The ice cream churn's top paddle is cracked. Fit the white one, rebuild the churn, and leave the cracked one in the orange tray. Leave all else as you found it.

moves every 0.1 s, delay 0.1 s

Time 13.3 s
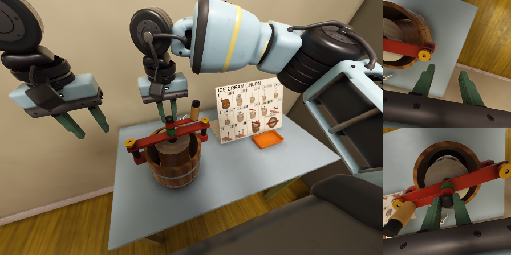C545 R483564323500600500405500469022e560520315 L442559304501600500407501462044e386522253 E482545

R500492499 L500500500
R500496500
hold
hold
R500500499
R503496497
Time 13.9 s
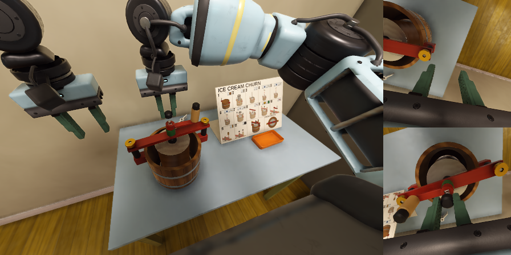C545 R483561323500600500405500469022e560518315 L442559304501600500407501462044e386522253 E482545

R507494492500499500500
R516503483500497500500e519498500
R525515474500494500500e529502501 L501500500
R530527469500492500500 L507500503
R531535468499491500500 L515499507
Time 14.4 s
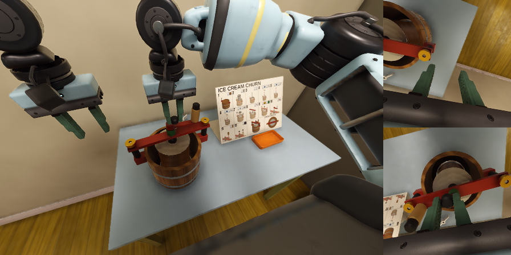C545 R490562316500600501406500465022e567517315 L442559304501600500407501462044e386522253 E482545

R530541469499490499500 L527498513
R528544471499489499500 L538495518
R525548474499488500500 L546493521
R523551476500488500500e518525501 L549493523
R519552480500488500500e514525501 L550494523
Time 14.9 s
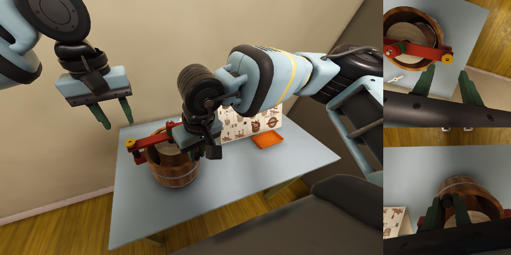C545 R506585300500600500415500447022e582530316 L458557311501600500407500462044e400520264 E482545

R516554483500489500500e509529500 L548497522e548492520
R513556486500490500500e506532500 L540506518
R510557489500490500500e502533499 L531513514
R506555493500492500500e500532499 L517519508
R503549497500493500500e498528498 L506516503
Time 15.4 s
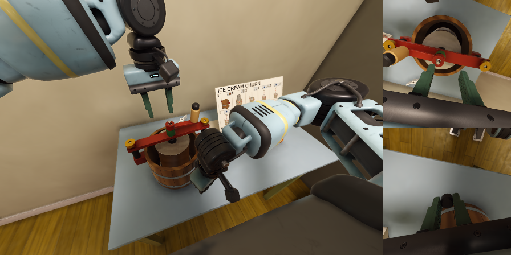C545 R514616291500600500428500431022e586546317 L482558322500600500407500462044e422519274 E482545

R501537499e498521498 L500509501
R500525499e498514499
R500516500
R501510500
hold
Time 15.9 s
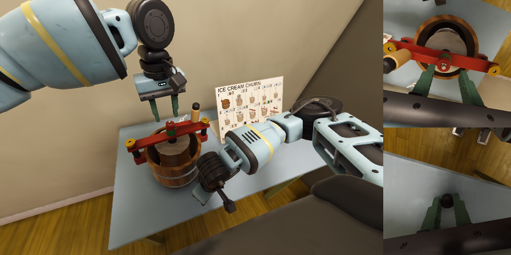C545 R515634290500600500432500426022e585557316 L484563323501600500407501462044e423521275 E482545

R500501500
hold
R500500500500499500500
hold
R500500500500500500500
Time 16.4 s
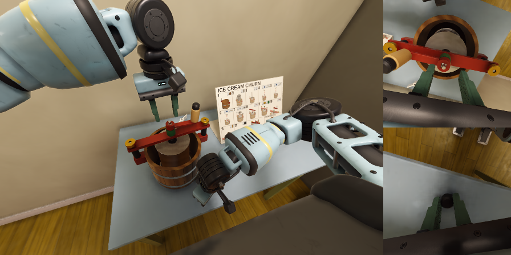C545 R515635290500600500433500426022e585557316 L483562323501600500407501462044e423521275 E482545

hold
R500502500
R500503500
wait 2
R500502500500500500519 L503505502
R500500500 L505510504
L503516504
L501518502
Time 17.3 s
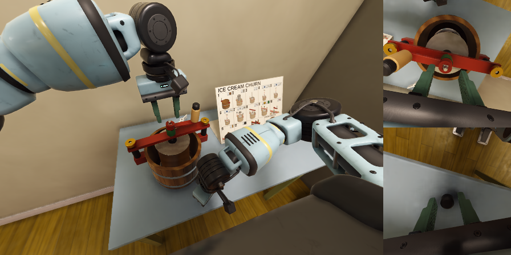C545 R515635290500600500433500426041e585557315 L485565323501600500407501462044e424522276 E482545

L500516501
L500510500
L500505500
hold
hold
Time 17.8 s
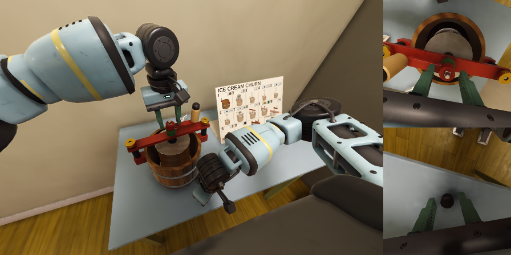C545 R515635290500600500433500426041e585557315 L485571324501600500407501462044e424526277 E482545

hold
L500500500500500500460
L500500500500500500460
L500500500500500500460
hold
hold
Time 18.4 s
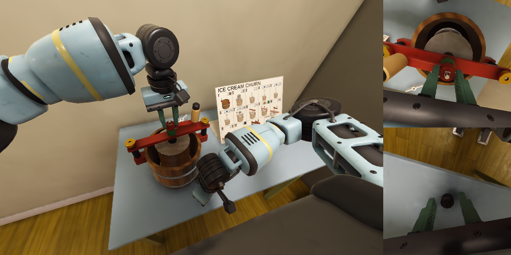C545 R515635290500600500433500426041e585557316 L485572324501600500407501462028e424526277 E482545

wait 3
L500498500
L500495500
L500488500
L500480499
L500474498
L499469496e502483496
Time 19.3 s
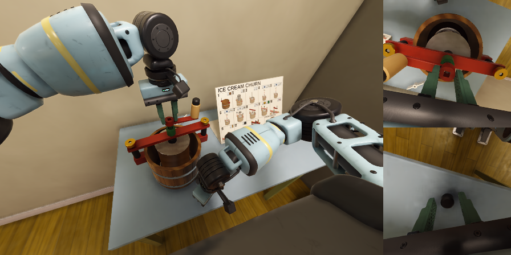C545 R515635290500600500433500426041e585557315 L485565324500600500407500462028e425524276 E482545

R500498500 L494469489e493481492
R500493500 L488472477
R500484500500505500500 L482482465
R499474501500515500500 L478496455
R499468501500528500500 L476511452
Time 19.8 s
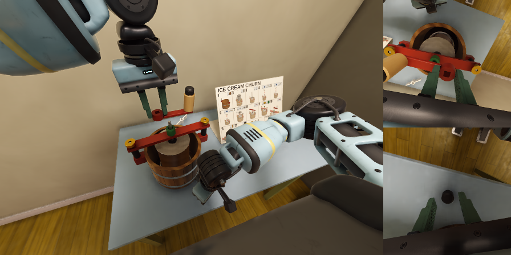C545 R515630290500600500428500430041e585555316 L479552312500600501407501462028e417516271 E482545

R500466502500541500500e505486500 L477523454
R500467503500548500500e505486500 L480533459
R500469506500551500500e505486500 L482541464
R500471506500552500500 L484547468
R499473507500552500500 L487549473e478523489
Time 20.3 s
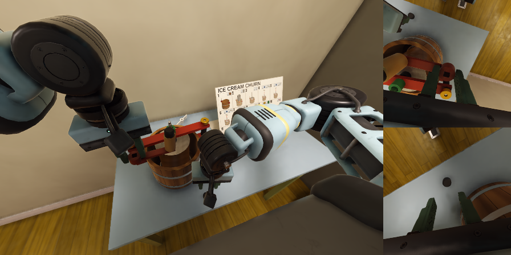C545 R515614292500600500400500495041e588548316 L468566291500600501407501462028e397523263 E482545

R499474508500552500500 L489551477
R500476509500551500500 L491553481500500500500
R500477510500551500500e503487499 L493555485
R499478511500551500500e502485499 L494555489
R499479511500552500500e502487499 L495556491
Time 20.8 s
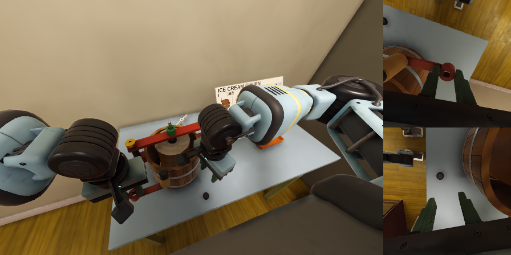C545 R514598297500600500448500586041e590542315 L462598278500600500407500462028e388538258 E482545

R499479512500552500500e502488499 L496557493
R500480513501551500500e503489499 L498554495
R500481514501551500500e502487498 L499549498
R499481514500552500500 L500540499
R499481515500552500500 L500528500
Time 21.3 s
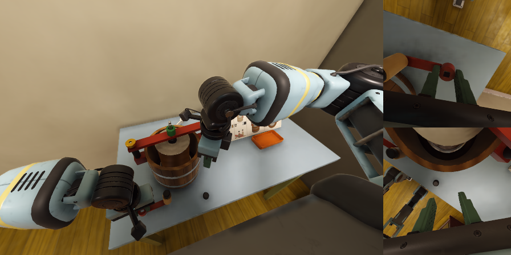C545 R514588304500600500542500591041e591536315 L461628276500600500407500462028e387556256 E482545

R499483516500552500500 L500519499
R499482518501551500500e501487499 L500511500
R499484519500551500500e500486498 L499508500
R499484520500551500500e498487498 L499505500
R499484522500551500500e499488498
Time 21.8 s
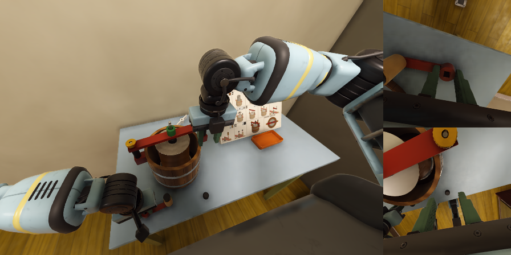C545 R513578314500600500599500516041e591530314 L461635276502600501407502462027e387562255 E482545

R499486523500551500500e498488498
R499485525501551500500
R498487528501552500500
R498491530500550500500
R498495531500546500500
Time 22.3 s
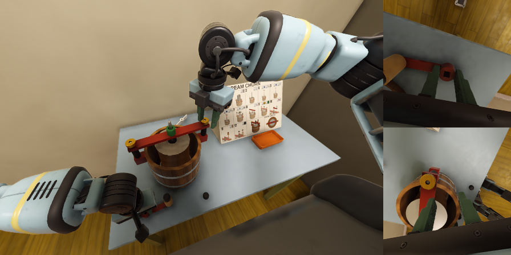C545 R513570327500600500568500427041e589523313 L461634276502600501407502462027e387561255 E482545

R499501525500536500500
R499507515501521500500
R500509507501509500500
R500505503500503500500
hold
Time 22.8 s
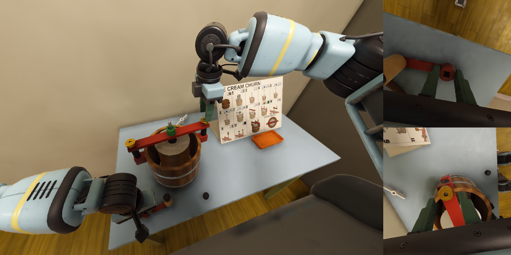C545 R512572336500600500528500404041e587523314 L461634276502600501407502462027e387561255 E482545

hold
hold
L499505499499499502514
hold
L499504500
hold
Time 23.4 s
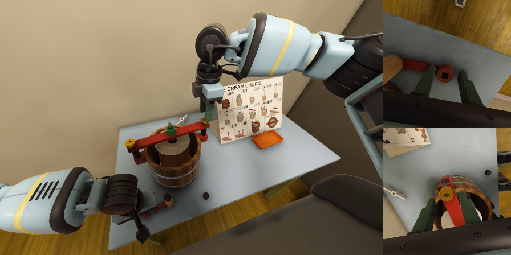C545 R512572336500600500528500404041e587523314 L461635275501600501408501462041e388562255 E482545

L499500501
L499496501
L499486501500504501500e499488503
L500473500500512500500e498479504
L500465501500524500500e498473504
L500461503500537500500e498470503
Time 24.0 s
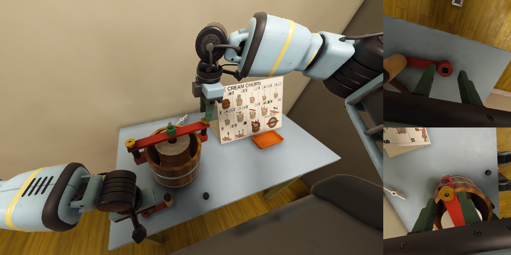C545 R512572336500600500528500404041e587523314 L461631276500600500406500466041e387557256 E482545

L499460506500545500500e500469502
L499463507499548501500
L499467508499549501500
L499469510500550500500
L498470511500550500500e500481499
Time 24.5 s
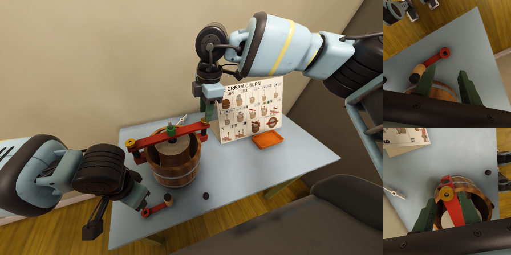C545 R512572336500600500528500404041e587523314 L460608279500600500413500549041e387542257 E482545

L498472511500549500500e501481499
L499473512500549500500
L498474513500549501500
L498475514500549501500
L498475515500550500500e503489501
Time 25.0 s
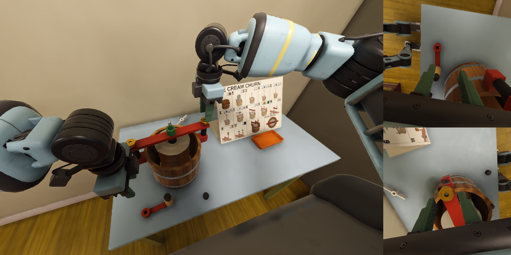C545 R512572336500600500528500404041e587523314 L459593285500600500488500599041e387533257 E482545

L497475516500550500500
L497475518500550500500
L497476519500549500500
L497475521500549500500
L496475523500550500500e508493507
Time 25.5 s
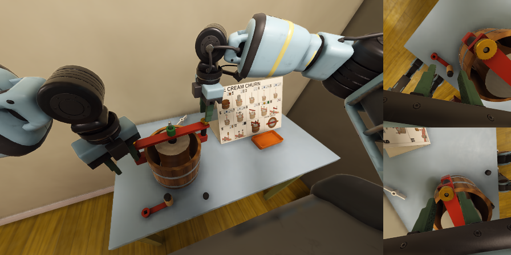C545 R512572336500600500528500404041e587523314 L458579295501600500573500569041e389530258 E482545

L496476526501549500500e511491507
L496482527501545500500
L496492526501537500500
L497502520501526500500
L498510511500515501500
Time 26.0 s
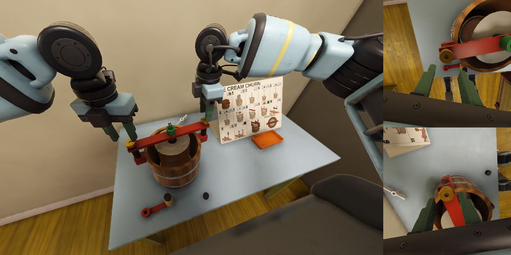C545 R512572336500600500528500404041e586523314 L456569309501600500600499491041e395528262 E482545

L499511503500507501500
L500506501
hold
hold
hold
R500504500500505500500 L499503500500509500500
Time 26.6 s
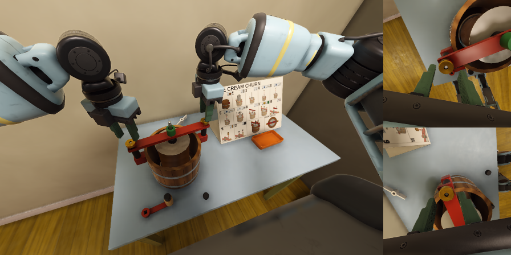C545 R512572336500600500528500404041e587523314 L455572312500600500597500477041e396530264 E482545

R500508500500512500500 L499507500500519500500
R500513501500518500500 L499513500500530500500e496506498
R500516501500521500500e501502500 L499516500500537500500
R500513500500518500500e501497499 L500513500500532500500
R499508500500512500500e499487497 L500509499500523500500e501521503
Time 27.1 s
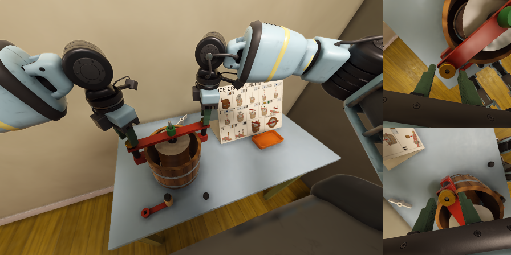C545 R512577336500600500504500400041e587524314 L455577311500600500579500439041e395532263 E482545

R500505500500506500500e499488497 L500505499500512500500e501522503
hold
R500499500
hold
R500500500500500500460 L500500500500500500460
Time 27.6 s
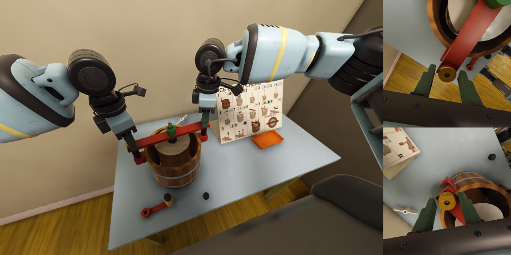C545 R512579336500600500492500400041e587520313 L455579311500600500564500423041e395539264 E482545

hold
hold
hold
hold
hold
R500500500500497500500 L500500500500497500500
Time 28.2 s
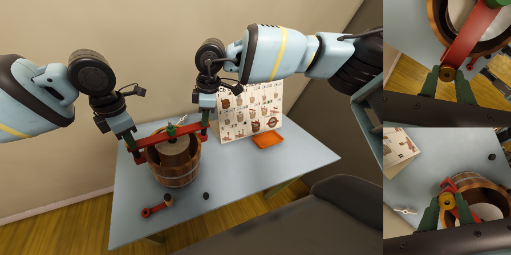C545 R512579336500600500492500400029e586520313 L455579311500600500564500423029e395539264 E482545

R500500500500483500500 L500500500500483500500
R500500500500467500500 L500500500500467500500
R500500500500455500500 L501500500500455500500
R500500500500449500500 L501500500500448500500e499498499
R500500500500445500500 L501500500500445500500
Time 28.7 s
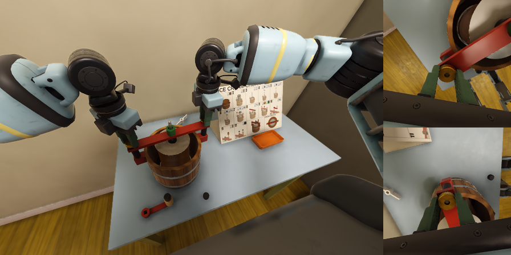C545 R512579336500600500544500410029e587522314 L455579311500600500595500467029e395539264 E482545

R500500500500444500500e500504501 L501500500500445500500
R500500500500445500500 L501500500500445500500
R500500500500445500500 L501500500500445500500e499496499
R500500500500445499500 L501500500500445500500
R500500500500444499500 L501500500500445500500
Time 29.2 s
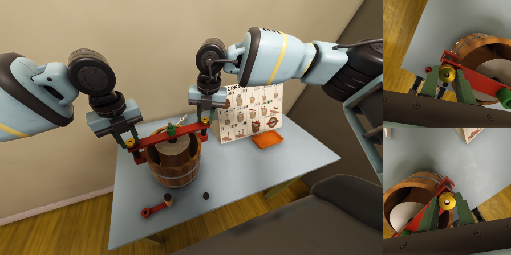C545 R512579336500600500600500493029e587525314 L455579311500600500576500565029e395538264 E482545

R500500500500445499500e499502501 L501500500500445500500e499497499
R500500500500445499500 L501500500500445500500
R500500500500444499500 L502500500500444500500
R500500500500444499500 L502500500500444500500e499497499
R500500500500445499500 L502500501500445500500
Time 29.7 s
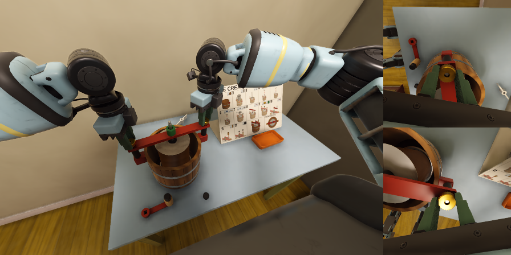C545 R512579336499600500556501583029e588528315 L455579311500600500481500598029e395537264 E482545

R500500500500445499500e497501500 L501500501500446500500
R500500500500445499500 L501500501501445500500
R500500500500445499500 L501500501501445500500e501495500
R500500500500445499500 L501500501500445500500
R500500500500445499500 L501500501500445500500
